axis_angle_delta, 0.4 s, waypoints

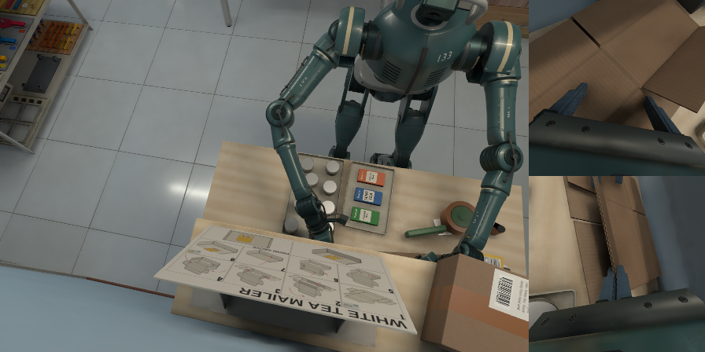R 679 -129 58, 55 57 -61, 70 8 71, 3. L 711 120 27, 41 -46 -79, -73 -68 2, 100. Base. Camera 869 -247 1228, -34 -14 -93, -20 98 -7

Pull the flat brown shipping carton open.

right position: 0.2 -0.2 -0.4; rotation: 0.05 0.93 -0.36 1.2; gripper: 0.1
left position: -1.7 1.6 0.5; rotation: 0.84 0.27 -0.47 2.1; gripper: 10.0
base: 0.0 0.0 -0.1
